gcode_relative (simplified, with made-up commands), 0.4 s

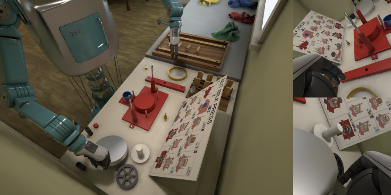R 592 -288 854, 20 -26 -95, 80 60 0, 10, tips 16 28 124, 16 63 125, 7 45 63. L 379 362 931, 0 0 -100, -76 65 0, 61, tips 15 -9 125, 21 -84 125, 4 -84 125. Base. Camera 862 -243 1482, -49 39 -78, 68 73 -6

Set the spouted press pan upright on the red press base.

T1 G91 G1 X13.5 Y-1.4 Z15.2 A-1.0 B-0.1 C4.4 S0.0
T2 G91 G1 X0.0 Y0.0 Z0.0 A0.0 B0.0 C0.0 S61.3
